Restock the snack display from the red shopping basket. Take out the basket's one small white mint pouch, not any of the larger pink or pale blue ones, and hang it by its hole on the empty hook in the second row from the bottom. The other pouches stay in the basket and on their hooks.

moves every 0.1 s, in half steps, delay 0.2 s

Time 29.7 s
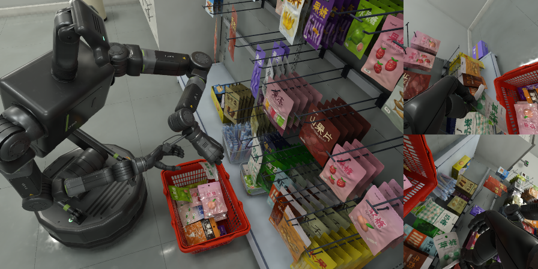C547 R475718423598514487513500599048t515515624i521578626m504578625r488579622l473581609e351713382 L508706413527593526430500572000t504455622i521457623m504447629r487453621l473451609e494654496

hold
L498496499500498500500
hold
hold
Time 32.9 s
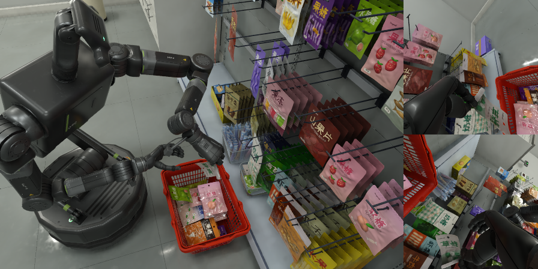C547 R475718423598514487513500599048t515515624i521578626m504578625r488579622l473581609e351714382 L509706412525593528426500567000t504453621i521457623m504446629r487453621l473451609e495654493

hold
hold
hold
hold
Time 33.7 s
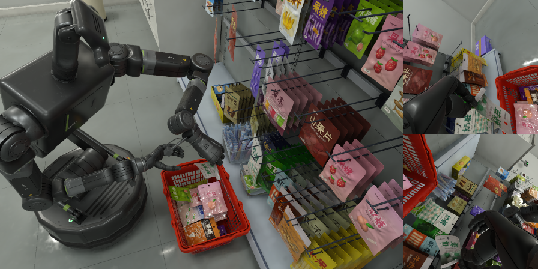C547 R475718423598514487513500599048t515515624i521578626m504578625r488579622l473581609e351714382 L509706412525593528426500567000t504453621i521457623m504446629r487453621l473451609e495654493

hold
hold
hold
hold
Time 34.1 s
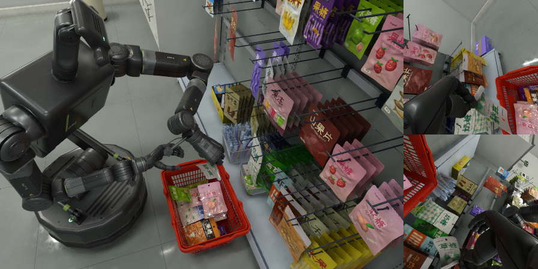C547 R475718423598514487513500599048t515515624i521578626m504578625r488579622l473581609e351714382 L509706412525593528426500567000t504452621i521457623m504446629r487453621l473451609e495654493

hold
hold
hold
hold
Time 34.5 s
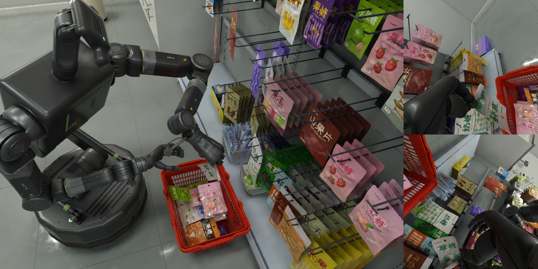C547 R475718423598514487513500599048t515515624i521578626m504578625r488579622l473581609e351714382 L509706412525593528426500567000t504452621i521456623m504446629r487453621l473451609e495654493

hold
hold
hold
hold
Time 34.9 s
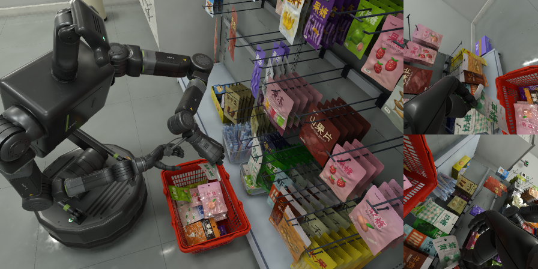C547 R475718423598514487513500599048t515515624i521578626m504578625r488579622l473581609e351714382 L509706412525593528426500567000t504452621i521456623m504446629r487453621l473451609e495654493

hold
hold
hold
hold
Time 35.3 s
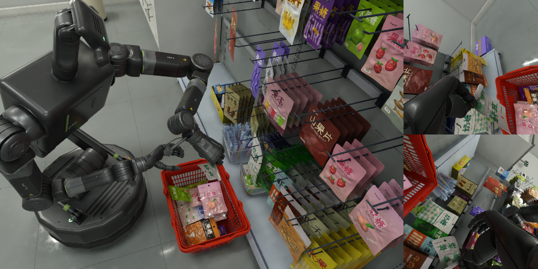C547 R475718423598514487513500599048t515515624i521578626m504578625r488579622l473581609e351714382 L509706412525593528426500567000t504452621i521456623m504446629r487453621l473451609e495654493

hold
hold
hold
hold
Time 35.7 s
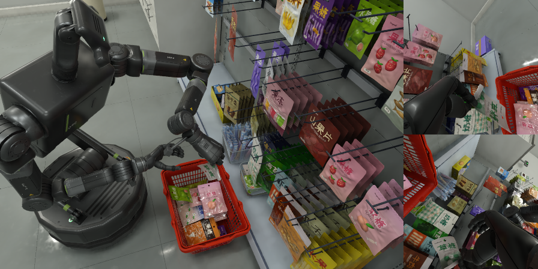C547 R475718423598514487513500599048t515515624i521578626m504578625r488579622l473581609e351714382 L509706412525593528426500567000t504453621i521456624m504446629r487453621l473451609e495654493

hold
hold
hold
hold
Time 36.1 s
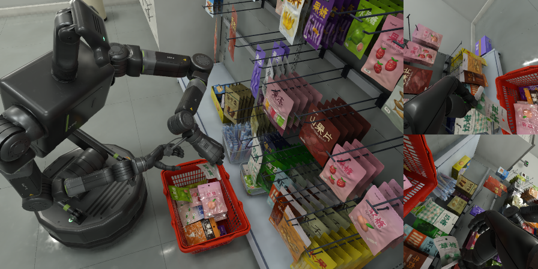C547 R475718423598514487513500599048t515515624i521578626m504578625r488579622l473581609e351714382 L509706412525593528426500567000t504453621i521456624m504446629r487453621l473451609e495654493

hold
hold
hold
hold
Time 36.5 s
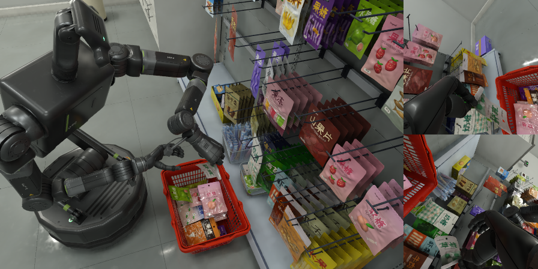C547 R475718423598514487513500599048t515515624i521578626m504578625r488579622l473581609e351714382 L509706412525593528426500567000t504453621i521456623m504446629r487453621l473451609e495654493

hold
hold
hold
hold
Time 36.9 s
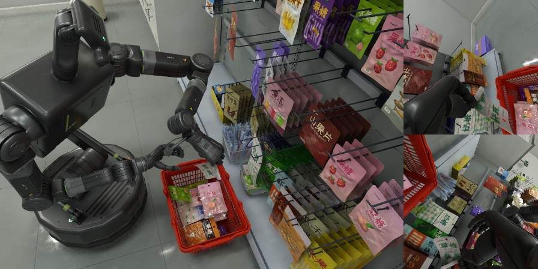C547 R475718423598514487513500599048t515515624i521578626m504578625r488579622l473581609e351714382 L509706412525593528426500567000t504453621i521456623m504446629r487453621l473451609e495654493

hold
hold
hold
hold
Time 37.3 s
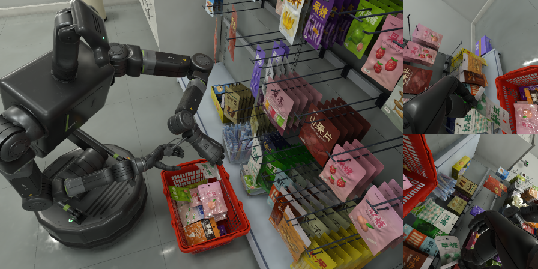C547 R475718423598514487513500599048t515515624i521578626m504578625r488579622l473581609e351714382 L509706412525593528426500567000t504453621i521456624m504446629r487453621l473451609e495654493

Re507500486
R500498500t500503500i500497500m500497500r500497500l500498500e512502477
R510502501t500507500i500496500m500498500l500497500e518504483
R520510505501500503500t500502500i500498500r500498500l500499500e526504498
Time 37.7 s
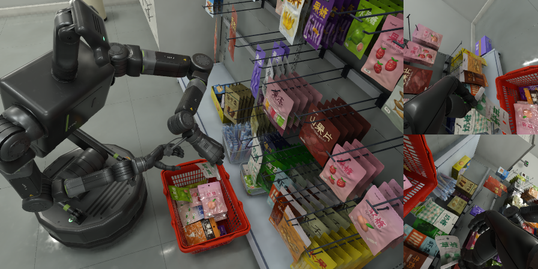C547 R475718423598514487513500599047t515516624i521578626m504578625r488579622l473581609e352714380 L509706412525593528426500567000t504453621i521456624m504446629r487453621l473451609e495654493

R535516510501500504500t500507499i500496499m500498499r500499500l500499500e540504507 L500498500
R545520511501502504500t500498500i500501500m500499500
R549518506501504503500i500501500
R545512498501508503500e540500520
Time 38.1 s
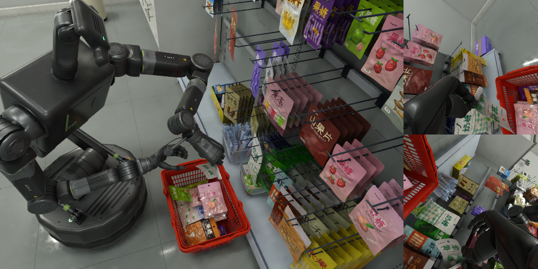C547 R480721424598516487513500599039t515521624i521574625m504575625r488576622l473579609e356714380 L509706412525593527426500567000t504453621i521455624m504447629r487453621l473451609e495654493

R541506491501512503500e535500522
R540504488500514500500e529498527
R541502486500516500500e528496529
R538502488500516500500e528494531
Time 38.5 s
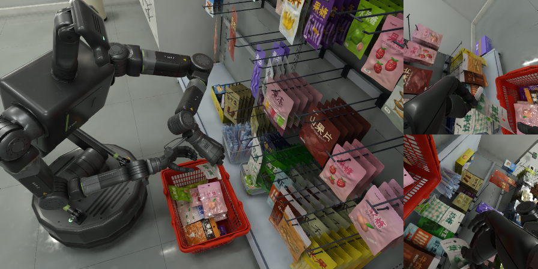C547 R490724423596518480521500598043t515518624i521576625m504575625r488576622l473578609e366714385 L509706412525593528426500567000t504453621i521455624m504447629r487453621l473451609e495654493

R531502489500514500500e523494527
R522502491500510500500
hold
hold
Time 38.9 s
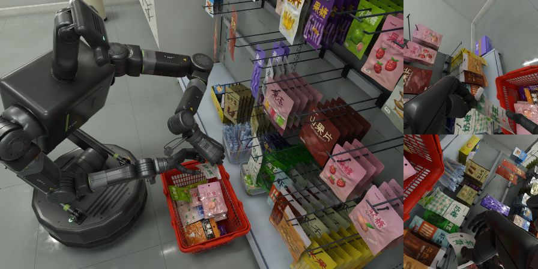C547 R496724421594518471529500596043t515518624i521576625m504575625r488576622l473578609e370713390 L509706412525593528426500567000t504453621i521455624m504447629r487453621l473451609e495654493

hold
hold
R500496500t500503500i500497500m500497500r500496500l500497500
R501494498t500505500i500495500m500495500r500495500l500496500
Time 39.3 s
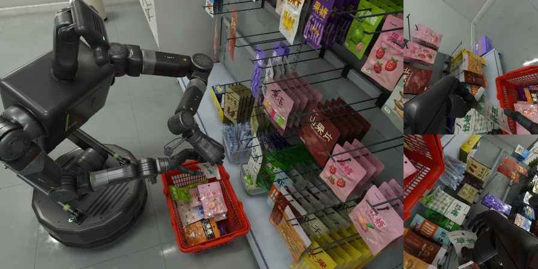C547 R497725421594518470530500595043t515518624i521576625m504575625r488576622l473578609e370713391 L509706412525593528426500567000t504452621i521456624m504446629r487453621l473451609e495654493

Ri500495500r500495500l500496500
Rt500504500i500495500m500495500r500495500l500495500
Rt500504500i500495500m500495500r500495500l500495500
Rt500504500i500495500m500495500r500495500l500495500
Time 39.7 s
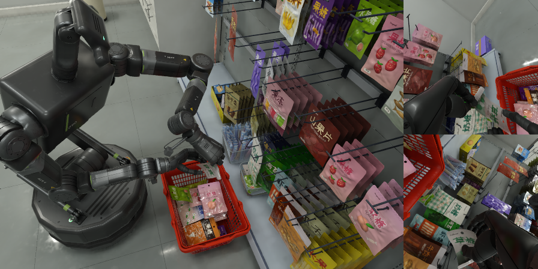C547 R498724420594518470530500595033t515523624i521570625m504570625r488571622l472574609e371713391 L509706412525593528426500567000t504452621i521456624m504446629r487453621l473451609e495654493

Rt500504500i500495500m500495500r500495500l500495500
Rt500504500i500495500m500495500r500495500l500495500
Rt500504500i500495500m500495500r500495500l500495500
Rt500504500i500495500m500495500r500495500l500495500
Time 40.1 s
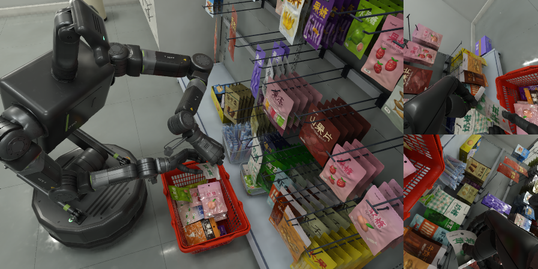C547 R498724420594518470530500595022t515527624i521564625m504564625r488564622l472567609e371713391 L509706412525593528426500567000t504452621i521456623m504446629r487453621l473451609e495654493

Rt500504500i500495500m500495500r500495500l500495500
Rt500504500i500495500m500495500r500495500l500495500
Rt500505500i500495500m500495500r500494500l500494500
Rt500505500i500494500m500495500r500494500l500494500
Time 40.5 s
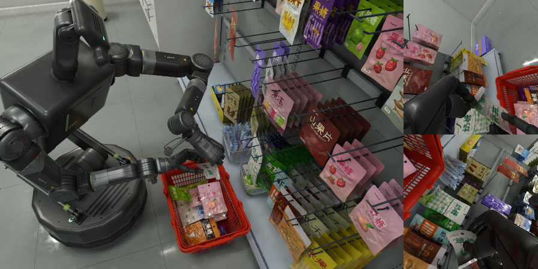C547 R498724420594518470530500595013t515531624i521559626m504559625r488559622l472562609e371713391 L509706412525593528426500567000t504452621i521456623m504446629r487453621l473451609e495654493

Rt500505500i500494500m500495500r500494500l500494500
Rt500505500i500494500m500495500r500494500l500494500
Rt499505500i500494499m500495500r500494500l501494500
Rt500506500i500494499m500494500l501495500
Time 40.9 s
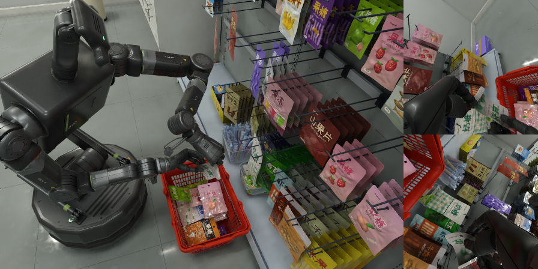C547 R498724420594518470530500595001t515537625i521553626m504552626r488551622l472554610e371713391 L509706412525593528426500567000t504452621i521456623m504446629r487453621l473451609e495654493

Rt500505499i500497499m500497499
Rt500509497i499493498m500497498
Rt501514495i499490496m500496497
Rt501516495i499488496m500494497
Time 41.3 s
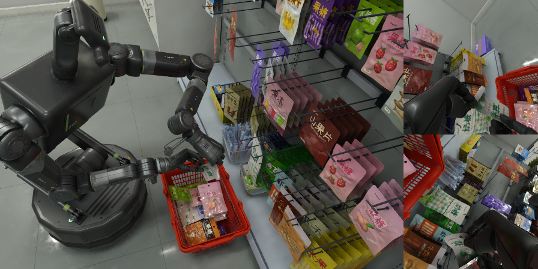C547 R498724420594518470530500595000t515537626i522552626m504550627r488547622l473549610e371713391 L509706412525593528426500567000t504452621i521456623m504446629r487453621l473451609e495654493

Ri499489496
hold
hold
hold
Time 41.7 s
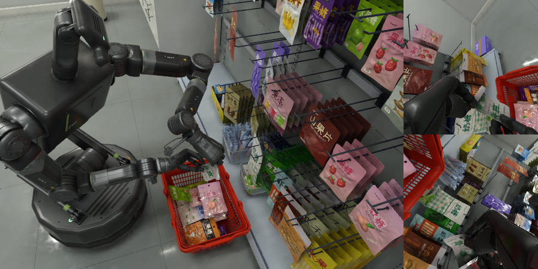C547 R498724420594518470530500595000t514537625i522550626m503551627r488547622l473549610e371713391 L509706412525593528426500567000t504452621i521456624m504446629r487453621l473451609e495654493

hold
hold
hold
hold
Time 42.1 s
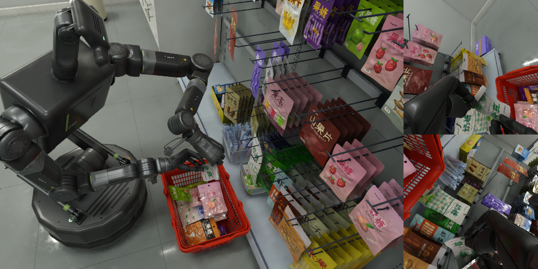C547 R498724420594518470530500595000t513537625i522550626m503551627r488547622l473549610e371713391 L509706412525593528426500567000t504451620i521456624m504446629r487453621l473451609e495654493

hold
hold
hold
hold
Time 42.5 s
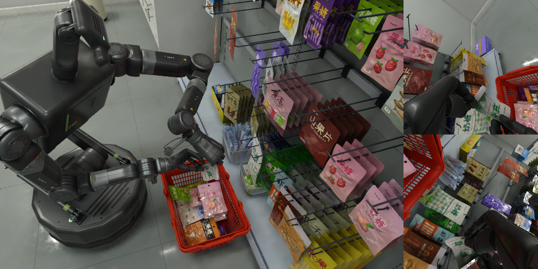C547 R498724420594518470530500595000t514538625i522550626m503551627r488547622l473549610e371713391 L509706412525593528426500567000t504451620i521456624m504446629r487453621l473451609e495654493

hold
hold
hold
hold
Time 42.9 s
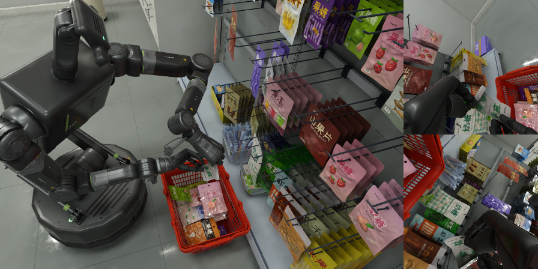C547 R498724420594518470530500595000t515537625i522551626m503551627r488547622l473549610e371713391 L509706412525593528426500567000t504451620i521455624m504446629r487453621l473451609e495654493

hold
hold
hold
hold
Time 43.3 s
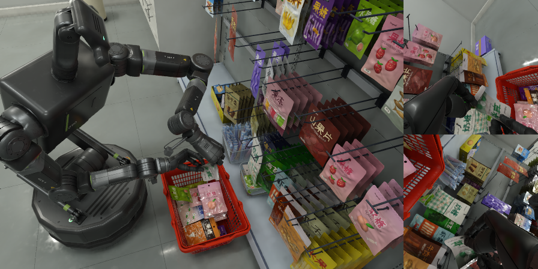C547 R498724420594518470530500595000t515538625i522551626m503551627r488547622l473549610e371713391 L509706412525593528426500567000t504451620i521455624m504446629r487453621l473451609e495654493

hold
hold
Lt512493499
Rt501515495 Lt512494499i499504498m500511494e491530501
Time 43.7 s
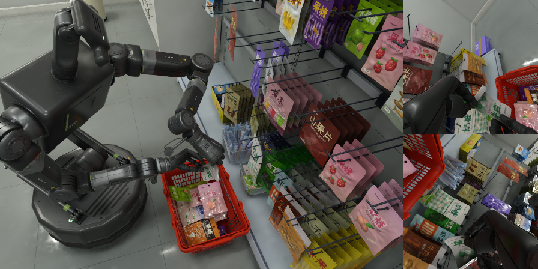C547 R498724420594518470530500595000t515538625i522551626m503551627r488547622l473549610e371713391 L509706412525593528426500567000t504451621i521455624m504446629r487453621l473451609e495654493

Rt501514495i498490496 Lt512495500e482558502
Li499503499e474572502
L498496499t511496500e470568500
Rt501513496i498490496 Lm502510495e467568497
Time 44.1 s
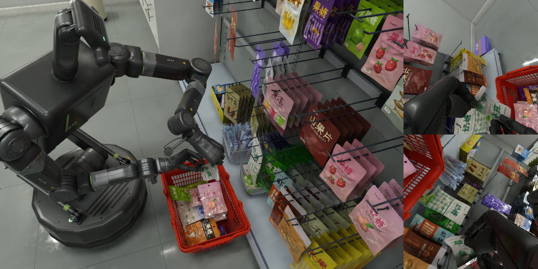C547 R498724420594518470530500595000t515538625i522552626m503550626r488547622l473549610e371713391 L509706412525593528426500567000t504452621i521455624m503446629r487453621l473451609e492662493

Le467568493
Le463568490
Lt512496500i499503499e460568486
Le455566483
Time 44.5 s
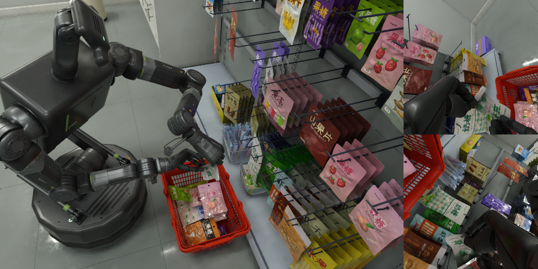C547 R497724420594518470530500595000t516538625i521553626m503550626r488547622l473549610e371713391 L509706412525593528426500567000t504452621i521455624m504446629r487453621l473451609e487672493

Rm501496498 Lt512497500e453564478
Rt499512496 Le450562474
R500498500498500499500 L499498502t511500501i500499500m500506496r500497501l499497501e464542481
R500496500496496499500 L499496504t509512503i501487503m499492499r499488502l497487502e487514495
